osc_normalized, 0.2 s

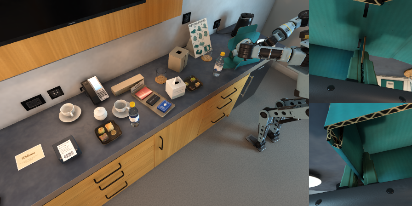R 529 -9 46, 54 -9 -84, 17 98 0, 10. L 576 213 41, 52 -13 -84, 22 97 -1, 2. Base. Camera -323 1529 1082, 56 -32 -76, -49 -87 0

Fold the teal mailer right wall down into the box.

[-0.001, 0.000, 0.003, 0.003, 0.006, 0.000, 0.90, 0.000, 0.000, 0.000, 0.000, 0.000, 0.000, 1.00, 0.000, 0.000, 0.000]
